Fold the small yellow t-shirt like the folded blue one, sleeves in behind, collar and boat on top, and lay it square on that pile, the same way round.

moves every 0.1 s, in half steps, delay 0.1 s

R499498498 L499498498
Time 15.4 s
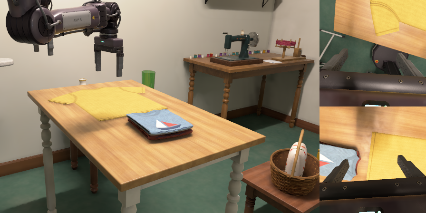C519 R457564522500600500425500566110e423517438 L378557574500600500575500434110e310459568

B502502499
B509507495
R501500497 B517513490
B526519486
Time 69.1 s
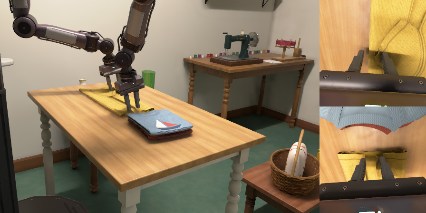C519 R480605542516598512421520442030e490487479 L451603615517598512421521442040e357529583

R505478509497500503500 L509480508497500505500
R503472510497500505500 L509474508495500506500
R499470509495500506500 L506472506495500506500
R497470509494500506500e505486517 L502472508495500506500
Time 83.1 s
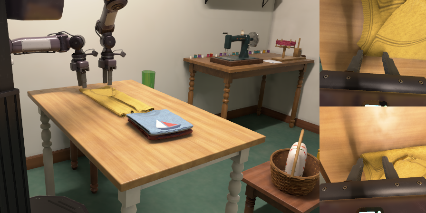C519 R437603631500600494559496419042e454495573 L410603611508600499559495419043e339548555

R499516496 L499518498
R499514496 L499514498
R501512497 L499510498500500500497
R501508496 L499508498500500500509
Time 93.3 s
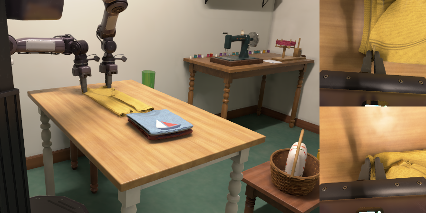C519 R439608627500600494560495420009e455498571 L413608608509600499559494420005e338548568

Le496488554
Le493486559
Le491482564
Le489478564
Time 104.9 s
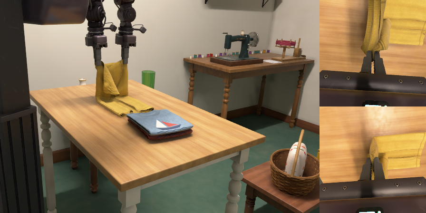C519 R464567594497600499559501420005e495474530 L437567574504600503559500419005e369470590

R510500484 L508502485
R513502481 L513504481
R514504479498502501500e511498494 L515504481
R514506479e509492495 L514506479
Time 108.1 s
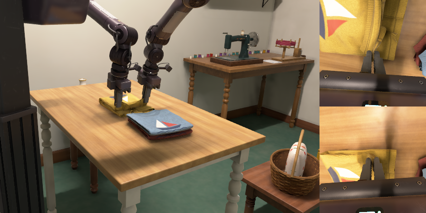C519 R490602560486598514557519420005e529488498 L464602540493598518559519421005e417496564

hold
Le496508501
hold
hold
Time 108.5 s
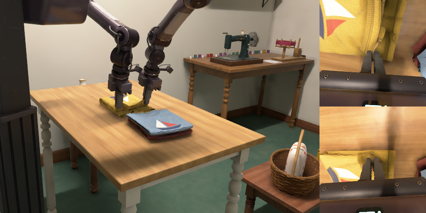C519 R491603559485598515557521421005e529488496 L464603539492598520559521422005e418498562

hold
R501500496495500497510 L501500496495500497510
R502500493490498495517 L502500493489500493517
R501498496489498491500 L501500496489500491500
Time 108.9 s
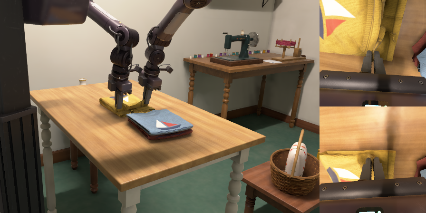C519 R491603558486598514557519420005e529488497 L465603539493598518559519421005e418498563

R503498495489500491527 L501498496489500493527
R504498492489500491500 L504498492489502493500
R505498490489500491508 L505498490489502491517
R505498490489500493500 L505498488489500491500
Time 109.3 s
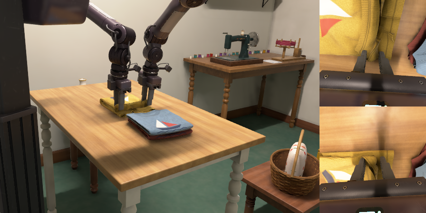C519 R492603557492600505559508420032e526488502 L465603538499600510559509420032e413498567

R503496489489500493500 L503498491489500493500
R505496488489500491500 L503498491489500493500
R505496488489500491500 L505496488489500491500
R507496487489500491500 L506496486489500491500
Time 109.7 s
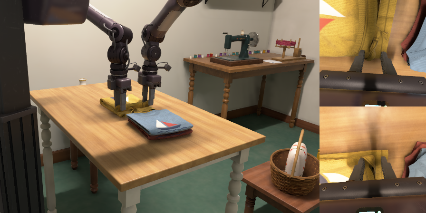C519 R494602555498600496559498419036e523487506 L467603535505600501559498419036e409499570

R508496487489500491500 L508496485489502491500
R507494487491498492500 L507494487491502492500
R503492491494498495500 L503492491494500495500
R501488496497500497500 L499488496497500497500
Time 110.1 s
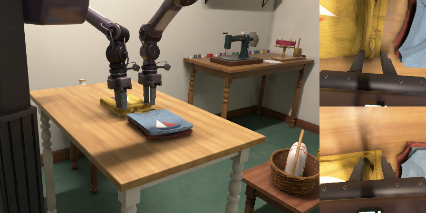C519 R496602552504599488559488420036e521487509 L469602533511599494558488419036e405499573

R499484498 L497484499
R497478499 L497478499e502484506
R497474497 L497474499
R497474499 L497474499
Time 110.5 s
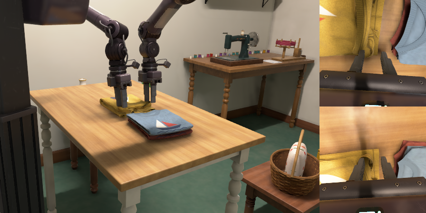C519 R496599552506599487559486420036e521485509 L469598532513599492558486420036e404498574

R496476501500500500510 L498476501500500500510
R492478507 L494480506
R487480512e488488516 L486482515
R478482524 L479482526
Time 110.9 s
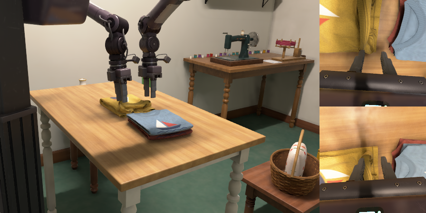C519 R496593552506599487559486420036e522482509 L469593533513599492558486419037e403495576

R471482534 L473482534
R467482540 L467484540
R465484543 L466486544
R465490543 L467490542e464484520
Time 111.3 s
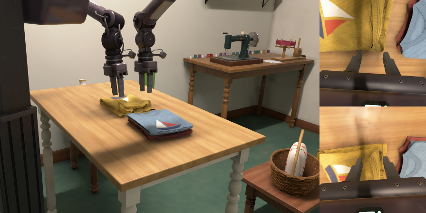C519 R490590560506599487559486420046e517481515 L463590540513599492558486419046e396492581

R468494539 L468494539e468484517
R472496536 L470498537e467488515
R472500532 L473500534
R474504531 L474502531
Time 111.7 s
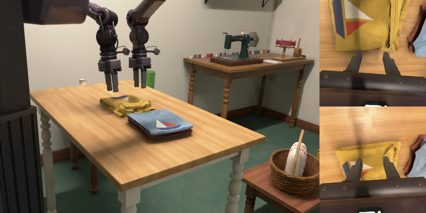C519 R484588569506599487559486420046e509482522 L457588550513599492558486419046e388488585

R474506531500500500500 L474506529
R476508531 L474510531
R476510531 L474512531498500501500
R476514529 L476514531
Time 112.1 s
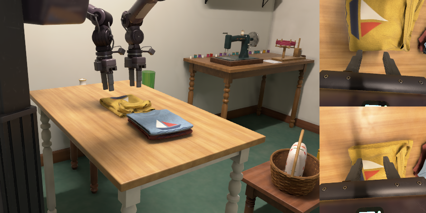C519 R478590577506599486559486420046e500484527 L451590557513599492557486419046e381488587

R477516528499500498500 L477516528
R477520528 L477520528499500498500
R479520526 L477522528e480502502
R488512514500500500500 L486514517
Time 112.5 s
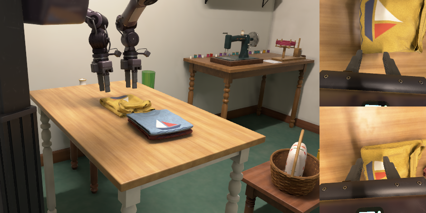C519 R473594584506599486559485420046e487489532 L446594564513599491557485420046e374489588

L497502505
R503498495
hold
hold
